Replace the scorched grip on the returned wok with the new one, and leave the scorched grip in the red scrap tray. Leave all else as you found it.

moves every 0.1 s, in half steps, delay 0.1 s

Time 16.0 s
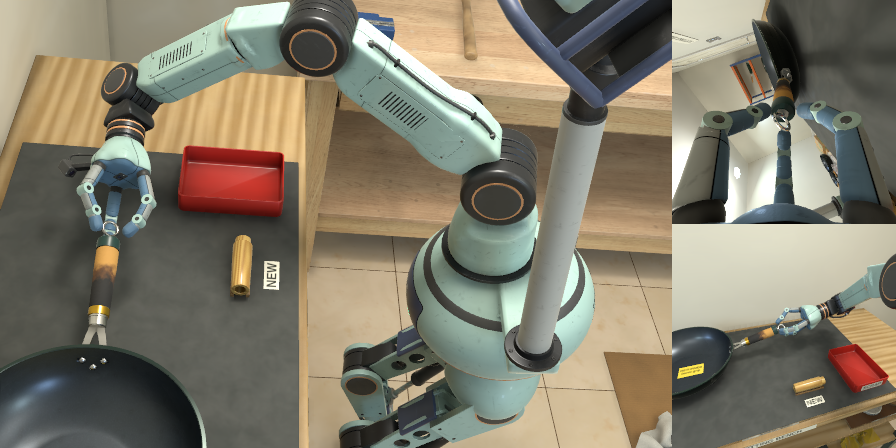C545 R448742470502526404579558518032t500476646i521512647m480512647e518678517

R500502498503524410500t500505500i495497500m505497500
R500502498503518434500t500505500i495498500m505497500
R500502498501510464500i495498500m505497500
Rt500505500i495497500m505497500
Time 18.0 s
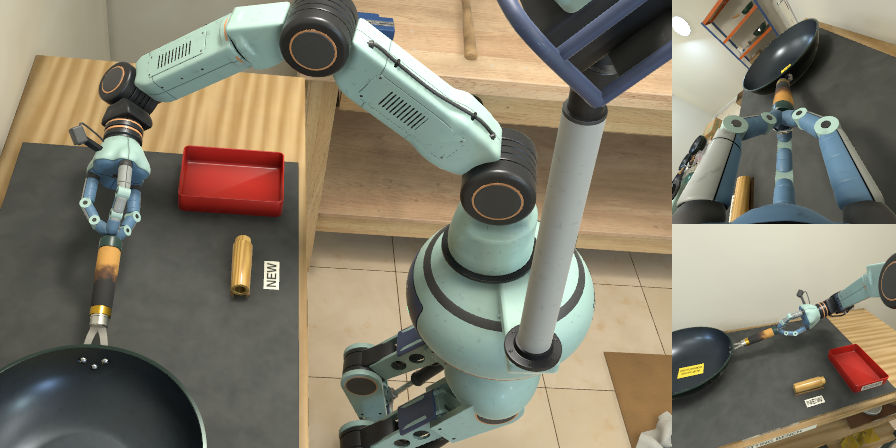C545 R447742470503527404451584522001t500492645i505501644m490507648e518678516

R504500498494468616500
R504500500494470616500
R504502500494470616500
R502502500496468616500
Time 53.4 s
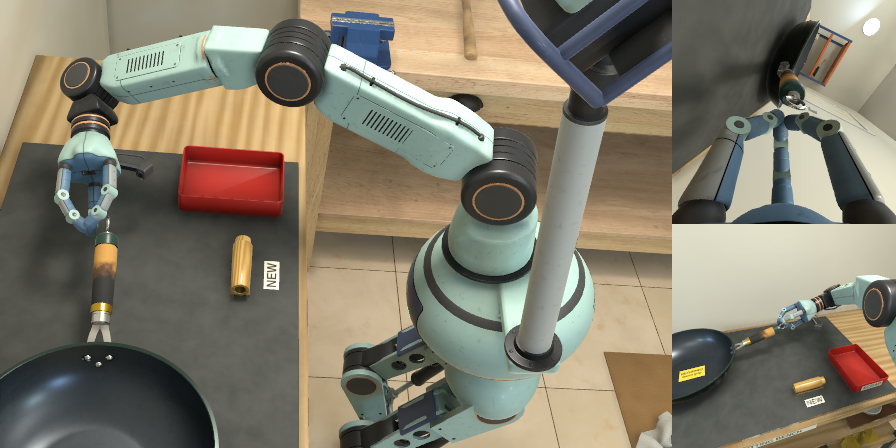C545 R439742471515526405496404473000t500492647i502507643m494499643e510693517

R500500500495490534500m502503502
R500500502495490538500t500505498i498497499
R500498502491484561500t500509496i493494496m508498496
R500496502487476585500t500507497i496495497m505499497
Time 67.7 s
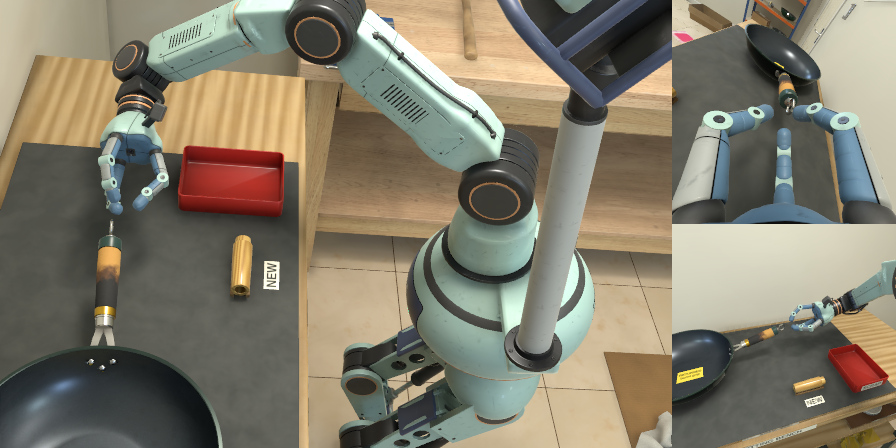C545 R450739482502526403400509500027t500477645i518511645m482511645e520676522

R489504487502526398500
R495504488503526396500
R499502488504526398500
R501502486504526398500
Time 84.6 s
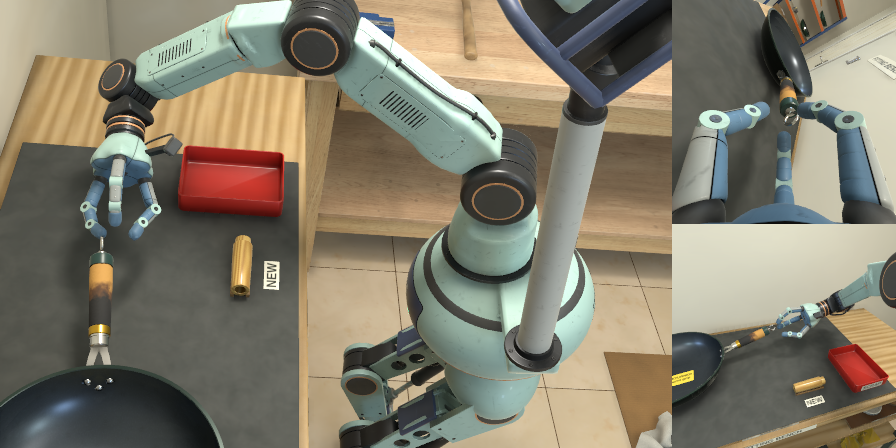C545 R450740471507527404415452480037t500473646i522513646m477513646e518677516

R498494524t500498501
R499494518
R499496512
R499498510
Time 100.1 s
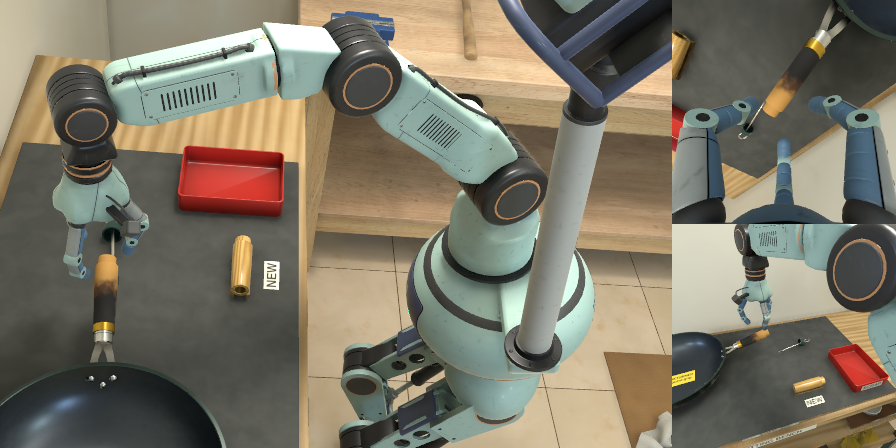C545 R447732449499600504403500478064t500460646i535520646m466520647e528667482

R503516466532514507500
R502512476522508504500
R503506488512504503500
hold
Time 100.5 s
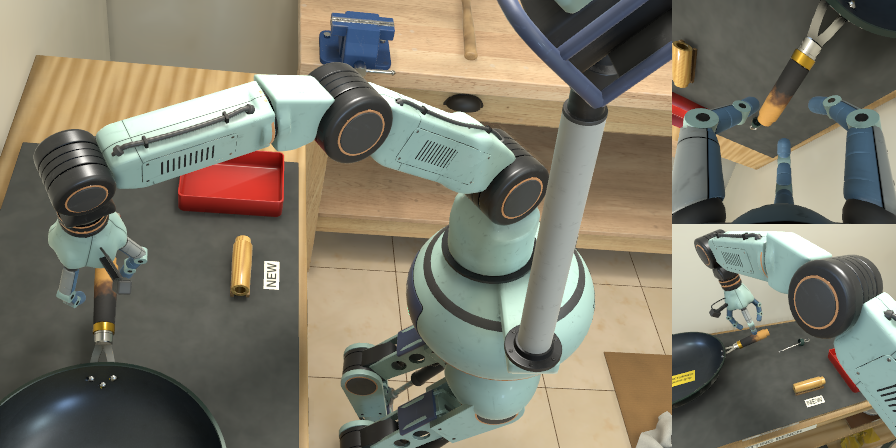C545 R447734442497597525401500487064t500460646i535520646m466520647e526676469

hold
hold
R498504500
R498510502
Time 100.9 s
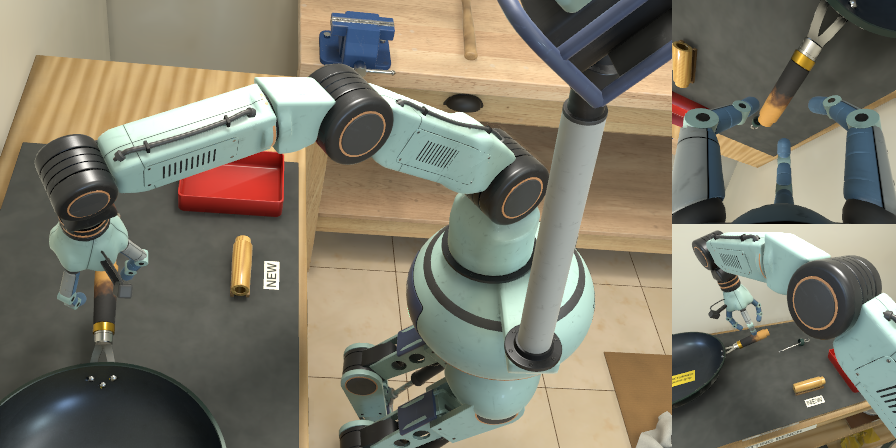C545 R447734442496596526401500487064t500460646i535520646m466520647e526676468

R500516504498500498500
R500522506
R498528506
R498532506498500500500t500505500i496498500m504497500
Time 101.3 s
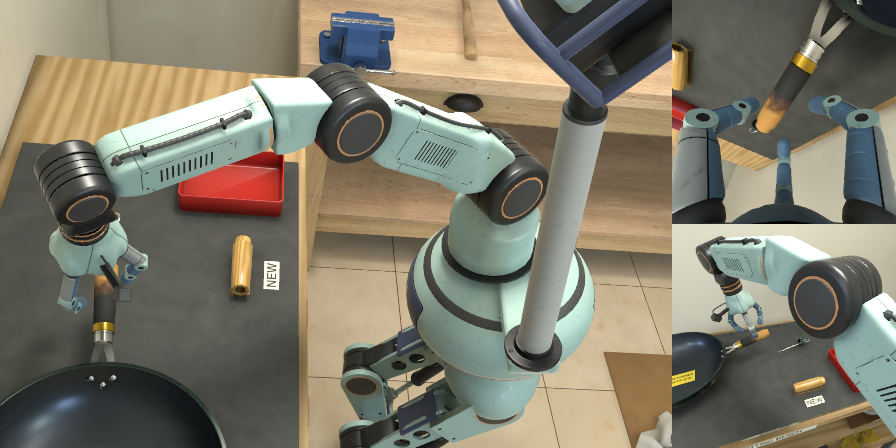C545 R447738443497597525401500487064t500460646i535520646m466520647e525676469

R500530506
R500524506498502500500t500505500i496498500m504497500
R500518504t500505500i496498500m504498500
R500512502t500501500i499499500m502499500
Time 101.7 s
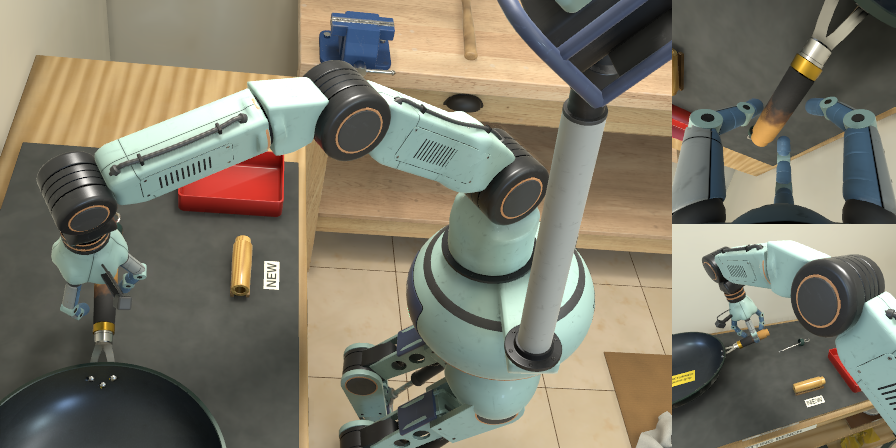C545 R447744444497597524401500488054t500465646i531518646m469517647e525676470

R500506500t500505499i494496499m507497499
Rt500508498i489494497m511494497
Rt500512497i486492495m514492495
Rt500499501i502501501m497501501
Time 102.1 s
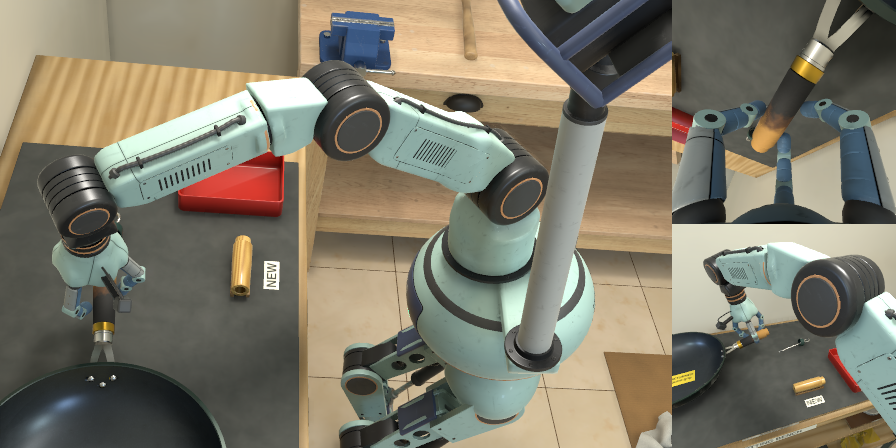C545 R447745444497597524401500488040t500470646i524514645m477514645e525676470

Ri505502502m500499502
Rm499498502
hold
Rm501499500
Rt500505498i495498499m504497498
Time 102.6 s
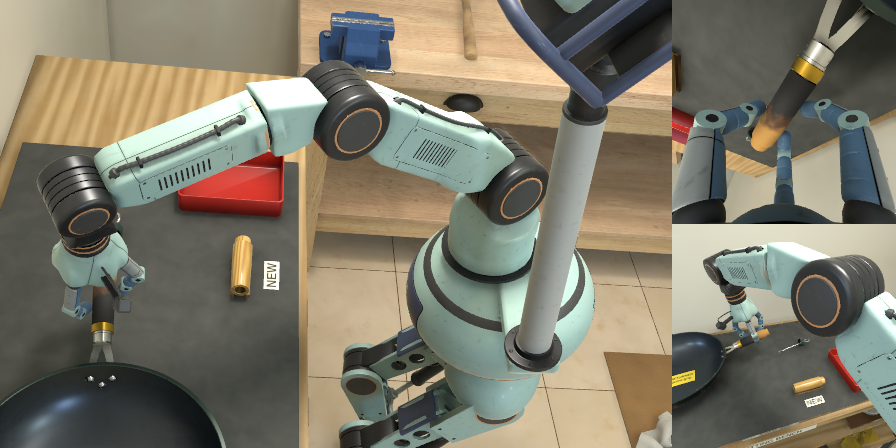C545 R447745444497597524401500488043t500468647i526515646m478513647e525676470

Rt500510497i490494497m509494496
Rt500513496i486492495m513492494
R500500502
R500498504t500512496i493494497m509491495
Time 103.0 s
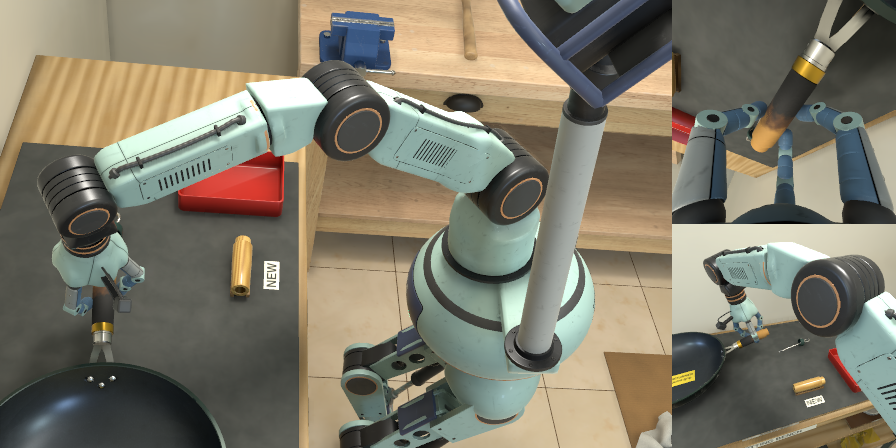C545 R447746444497597524401500488032t500470646i518512644m484513645e525676470

R499496512t500513496i497494498m505491497
R499494518
R496492526t500512496m503490497
R495492534
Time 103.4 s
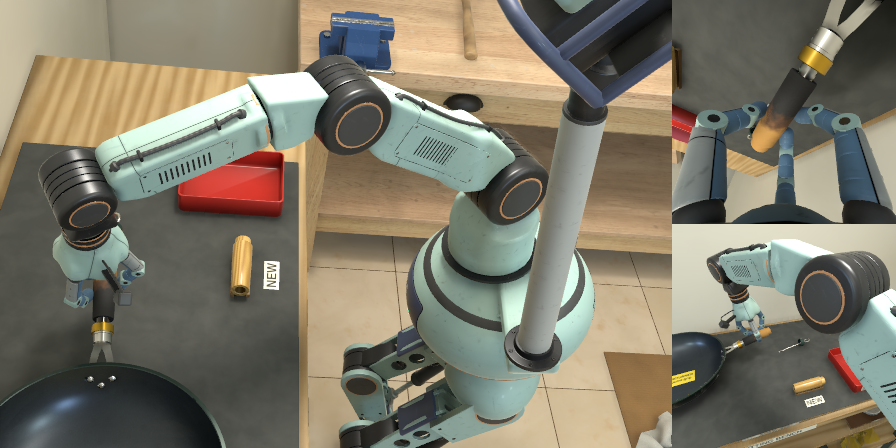C545 R447745447497597524401500488030t500471646i516512644m485512644e525675471

R495490534i499493498m503489497
R496490530
R498494522
R499496514i499493499m502489497
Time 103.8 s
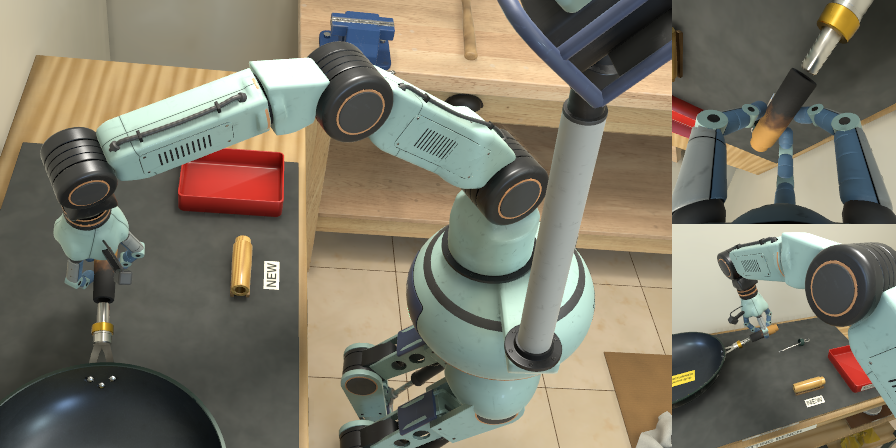C545 R446743454497597524401500488030t500470646i516511644m485512644e526672475

R500498506
hold
hold
R501498510i501493499m501489498
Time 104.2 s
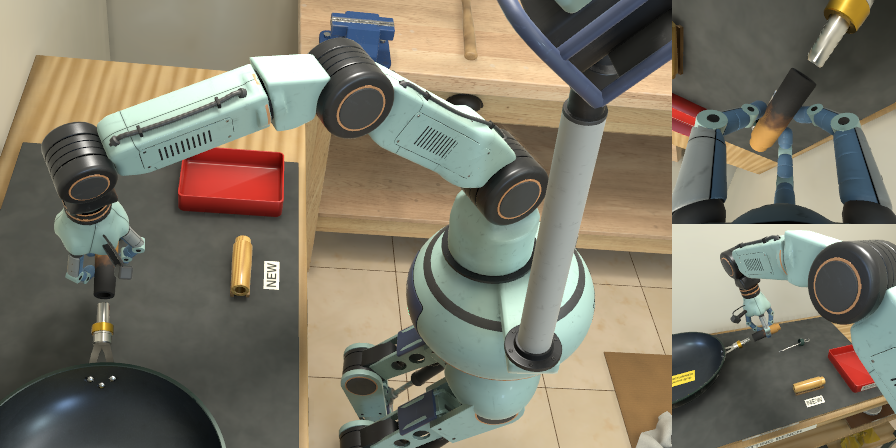C545 R445743455497597524401500488030t500470647i516511644m485511644e526672476

R502496522
R510496543498500500500
R521498560496500500500
R536500579494502500500
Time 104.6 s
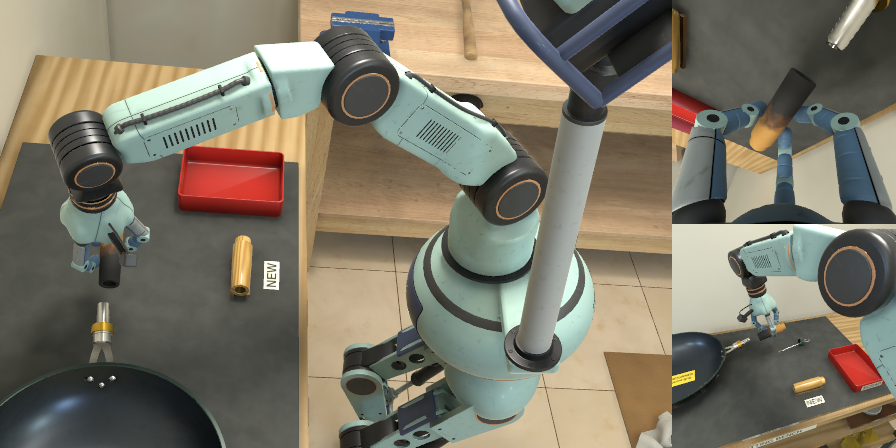C545 R447742462497597523401500488030t500469647i516511644m484511645e527668479

R547504592492504499500
R554508599492504499500
R558508601492502499500t500514495i502492499
R558508599492502499500
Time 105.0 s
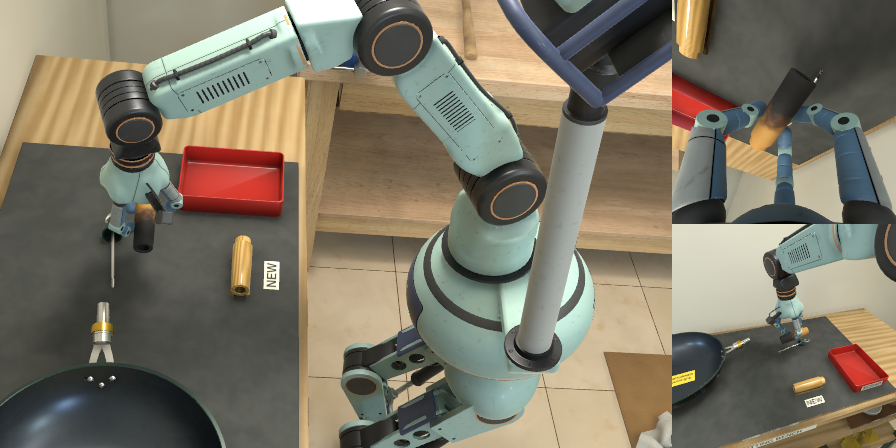C545 R457743482498598518401500490030t500469647i517511644m484511645e537656491

R558510597492504497500
R558510597492504497500
R558510597492504499500
R556510597492504499500
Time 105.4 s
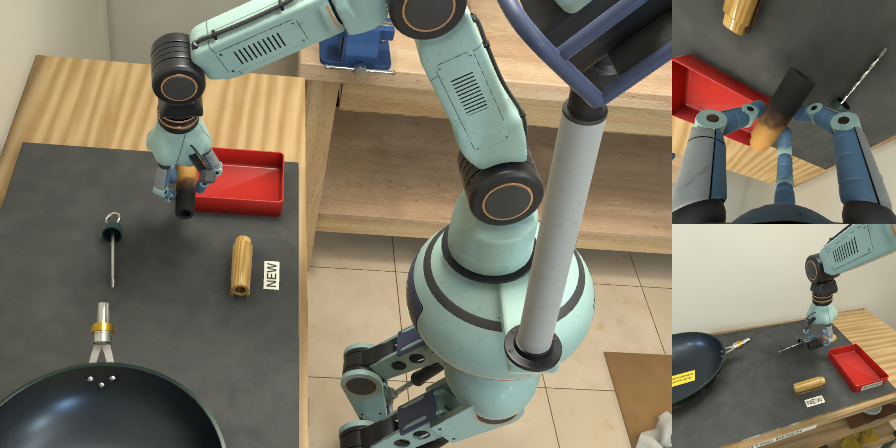C545 R470746503499599511400499492030t500469647i517510644m485511645e548647501

R555514593492502497500
R548520580492502497500
R539524567492504499500
R528526552494504500500
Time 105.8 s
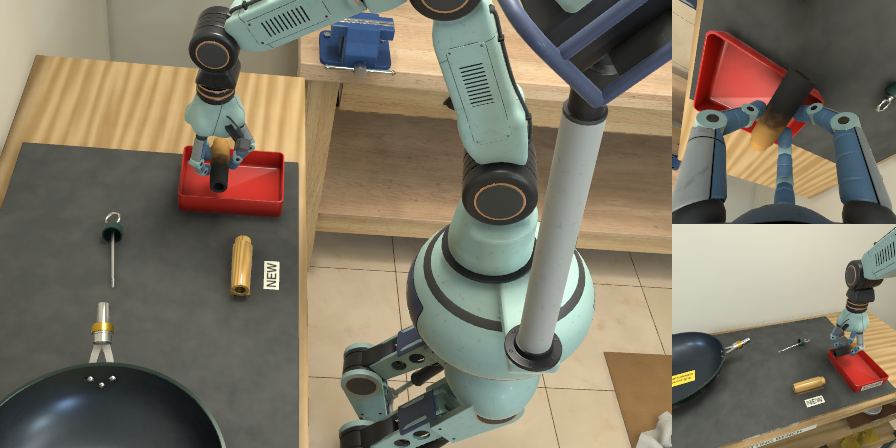C545 R481749522499600504400500494030t500469647i517510644m485511645e556643507

R519526538494502498500
R512522523
R507514513498502500500
R504508504
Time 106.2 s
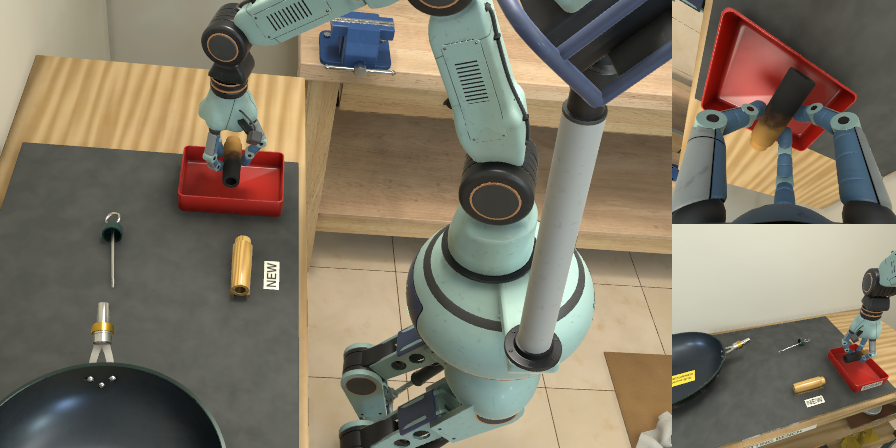C545 R485754529500600500400500496030t500469647i517510644m485511645e555643510

R502502502500500500500
hold
R500500500
R500502500
R500510500
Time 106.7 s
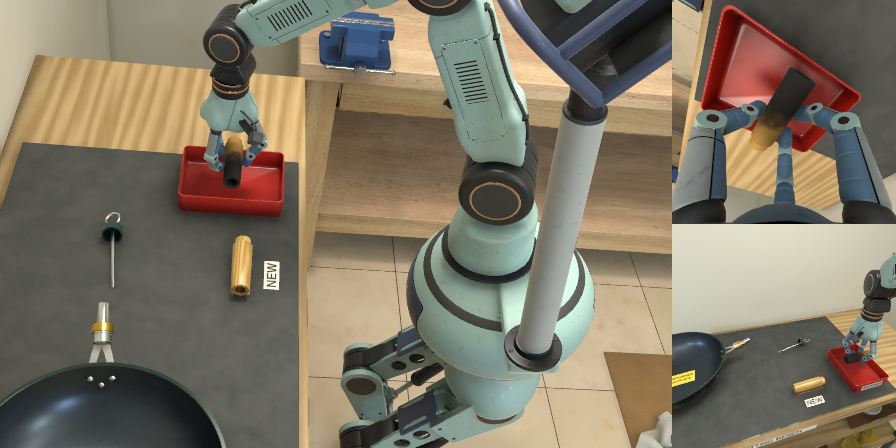C545 R485755530500600500400500496030t500469647i517510644m485511645e555644511

R502518498
R502530498
R500538498
R500536498500498500500
